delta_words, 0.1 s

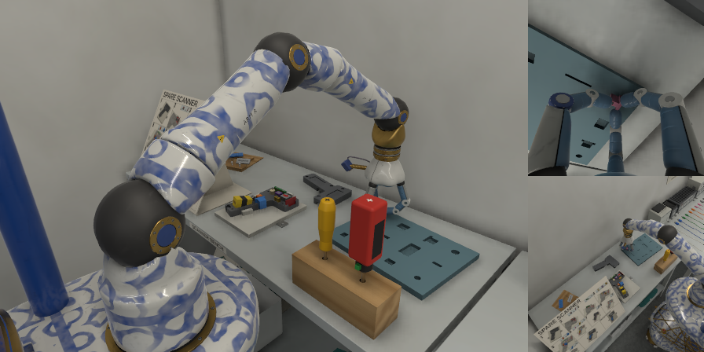R 267 477 796, -1 100 1, 82 0 57, 15, tips 0 -15 132, 14 8 133, -14 8 133. Base. Camera 1303, -2 42 91, 100 5 0

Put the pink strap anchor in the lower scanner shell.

R left 3 up 19 away 1 close 15t500502499i495498497m505498497
